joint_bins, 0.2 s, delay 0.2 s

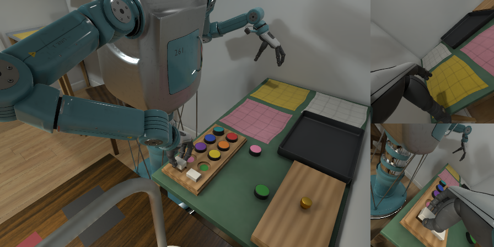R joints 36 83 -66 128 92 -39 -56, 280 -257 53, 0 -1 -100, 9 100 -1, 21, tips 16 26 124, 22 63 125, 4 63 125. L joints -24 40 45 130 57 -78 0, 333 460 144, 0 0 -100, -100 0 0, 96, tips 15 12 123, 21 -106 124, 4 -106 125. Torso joints 292. Base. Camera 554 -647 552, -43 67 -60, 84 54 -1

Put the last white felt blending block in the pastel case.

128 128 128 128 128 128 128 17 128 128 128 128 128 128 128 128 128 128 128 128 128 128 128 128 255 128 128 128 128 128 128 128 128 128 128 128 128 128
